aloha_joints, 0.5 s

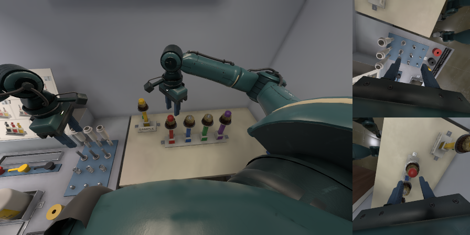R joints 65 50 -60 109 78 -104 135, 438 -232 248, 1 1 -100, 99 14 1, 41. L joints 103 30 -107 93 -80 79 -49, 486 119 259, 0 0 -100, -94 34 0, 54. Torso joints 491. Base. Head -31 47. Camera 98 -41 619, 58 -35 -73, -52 -85 0
[1.790, 0.522, -1.868, 1.626, -1.391, 1.375, -0.862, 0.49, 1.135, 0.874, -1.050, 1.904, 1.361, -1.814, 2.359, 0.38, 0.491, 0.000, 0.000, 0.000, -0.547, 0.822]

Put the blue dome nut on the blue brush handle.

[1.792, 0.522, -1.867, 1.625, -1.390, 1.376, -0.864, 0.49, 1.022, 1.249, -0.968, 2.033, 1.559, -1.687, 1.843, 0.48, 0.490, 0.000, 0.000, 0.000, -0.547, 0.822]
